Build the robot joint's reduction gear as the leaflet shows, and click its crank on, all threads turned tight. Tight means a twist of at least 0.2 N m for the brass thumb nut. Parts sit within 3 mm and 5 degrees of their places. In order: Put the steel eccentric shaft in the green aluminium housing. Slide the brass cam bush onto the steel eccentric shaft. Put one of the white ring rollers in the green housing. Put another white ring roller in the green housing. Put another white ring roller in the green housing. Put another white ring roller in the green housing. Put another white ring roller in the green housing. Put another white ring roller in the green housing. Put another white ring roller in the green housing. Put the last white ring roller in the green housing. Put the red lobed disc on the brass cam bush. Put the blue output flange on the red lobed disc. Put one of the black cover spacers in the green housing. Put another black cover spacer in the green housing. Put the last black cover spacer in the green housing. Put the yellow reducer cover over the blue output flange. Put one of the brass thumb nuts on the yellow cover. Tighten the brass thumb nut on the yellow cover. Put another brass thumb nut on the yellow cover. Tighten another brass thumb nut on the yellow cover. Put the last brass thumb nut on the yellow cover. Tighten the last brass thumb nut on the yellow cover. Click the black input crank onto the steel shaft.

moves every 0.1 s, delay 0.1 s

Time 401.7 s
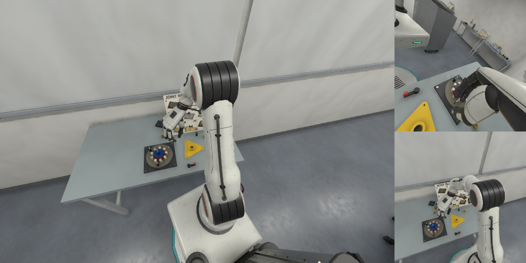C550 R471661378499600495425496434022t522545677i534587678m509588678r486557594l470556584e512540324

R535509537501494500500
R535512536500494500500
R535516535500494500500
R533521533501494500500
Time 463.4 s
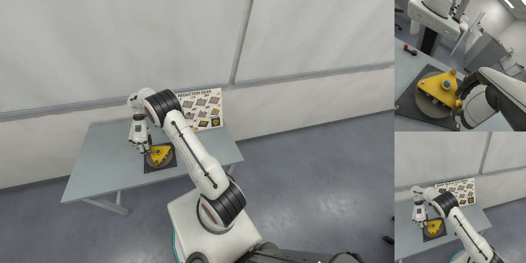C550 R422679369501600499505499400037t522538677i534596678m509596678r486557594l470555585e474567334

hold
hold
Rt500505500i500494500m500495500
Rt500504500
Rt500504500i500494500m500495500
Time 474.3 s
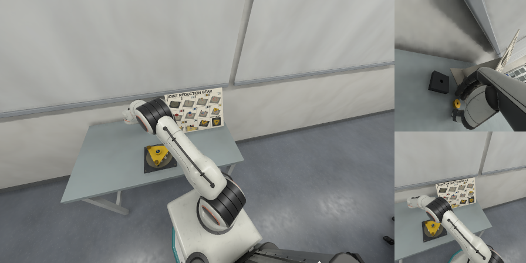C550 R437692417523597496564488576034t520539676i534594678m509595678r486557594l470556584e467573332

hold
R502501499t501503501i500494500m500496501
R501500499
R501500499t501504500i500494500m500495500
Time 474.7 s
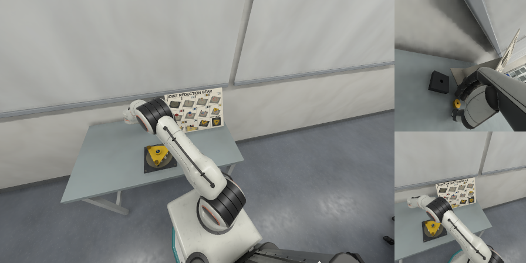C550 R437692417522597495564489576029t520540677i534590678m509591679r486557594l470556584e467573332

Rt501506500i500494500m500494500
Rt501506500i500494500m500494500
Rt501505500i500494500m500494500
Rt501506500m500494500
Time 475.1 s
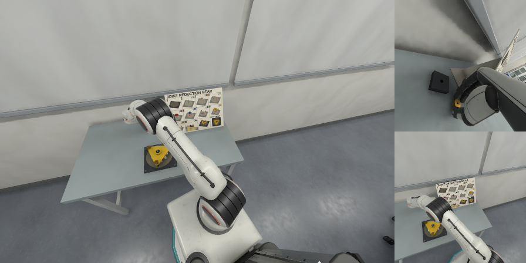C550 R437692417523597496564489576018t520545677i534583679m509584678r486557594l470556584e467573332

Rt501501499i500499499m500494499
Rt501504499i499496499m500498499
Rt501508498i499494499m500498498r500500498l500500499
Rt502513497i499493498m500497498r500500496l501500496
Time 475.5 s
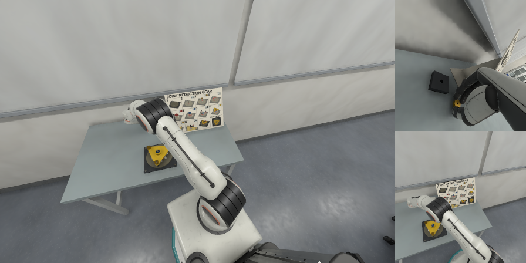C550 R437692417523597496564488576016t520545677i534582679m509582678r486557593l470556584e467573332

Rm500496498r500500496
Rr500500496l501501496
R501497499i498494498r500500496l501501496
R499494498r500501496
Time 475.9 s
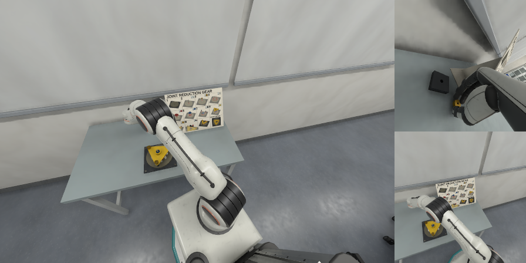C550 R437691417523597496564488576014t520547677i534582679m509581678r486557588l470557578e467573332

R495491495r500501496l500501497
R491488492t502507498i499494498m500499500r499501496l500501497
R487485488r499501496l500501497
R485483486
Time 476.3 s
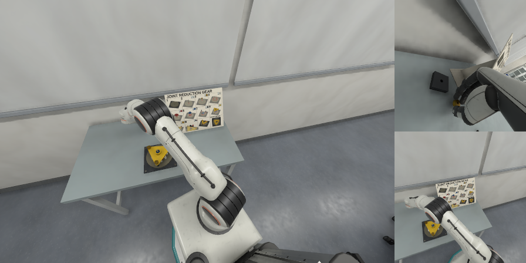C550 R433687414523597496564488576013t520547676i535582679m509580677r486558582l470558574e466571329

R490488490r500502498l500501498
hold
Rt502508498i498493497r500502499
Rt502507499i498493498m500500499r499502499
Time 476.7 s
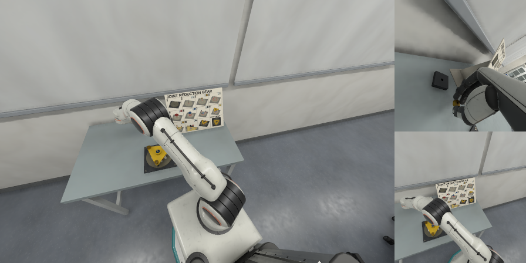C550 R430684411523597496564488576013t520547676i534582678m509580677r486560581l469559573e465570327

R500500498
R494505490t502507498
R489510483m500499500
R489512484
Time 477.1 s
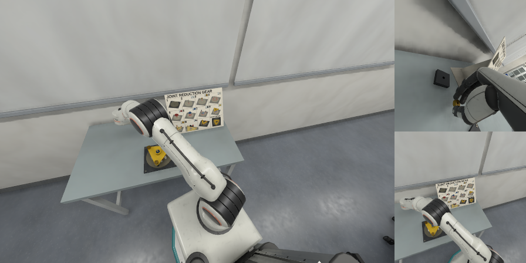C550 R428686409523597496564488576013t520547677i534582679m509581677r485561580l469559573e464570327

R493511489
R497508494t502508498
R500505498t502507498
R501503500
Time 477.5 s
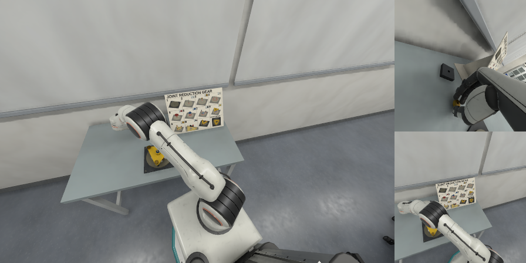C550 R426691405523597496564488576013t520547676i534582679m509580677r485561580l469559573e462573325

R502503500
hold
Rt502508498
Rt502509498i498492497
Rt502510498
